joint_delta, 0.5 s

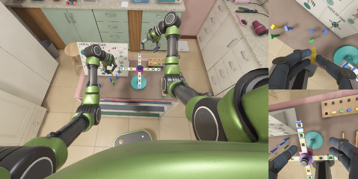R joints 13 36 84 50 -105 114, 675 -254 338, 9 12 -99, -29 -95 -15, 65, tips 0 -42 145, 12 41 147, -12 41 147. L joints -12 25 87 32 -90 125, 620 50 236, 1 3 -100, 29 -96 -3, 7, tips 0 13 145, 12 -12 146, -12 -12 146. Torso joints 750. Base. Camera 96 -14 934, 43 -10 -90, -22 -98 0

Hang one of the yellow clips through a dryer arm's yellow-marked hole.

R500500500500500500501t500499500i500501500m500501500 L377539544534380487493t500492497i500506498m500506498 B500500500
